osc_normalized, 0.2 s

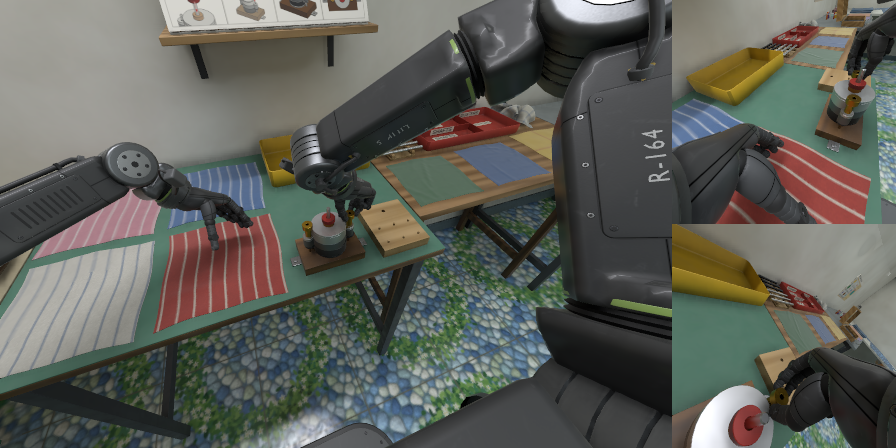R 486 -187 108, 0 0 -100, 48 -88 0, 14, tips 11 25 104, 20 52 105, 5 53 104, -8 36 47, -18 35 43. L 536 52 85, -52 -23 -83, -72 63 28, 81, tips 13 10 103, 18 -89 104, 3 -90 105, -11 -90 102, -24 -88 86. Base. Head -20 45. Camera 130 -27 467, 66 -24 -71, -34 -94 0

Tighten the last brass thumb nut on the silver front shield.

[0.000, 0.000, 0.000, 0.006, -0.003, -0.110, 0.99, 0.000, 0.000, 0.000, 0.000, 0.000, 0.000, 0.000, 0.000, 0.000, 0.000, 0.000, 0.000, 0.000, 0.000, 0.000, 0.000, 0.000, 0.000, 0.000, 0.000, 0.000, -1.00, 0.000, 0.000, 0.000, 0.000, 0.000, 0.000, 0.000, 0.000, 0.000, 0.000, 0.000, 0.000, 0.000, 0.000, 0.000, 0.000, 0.000, 0.000, 0.000, 0.000]
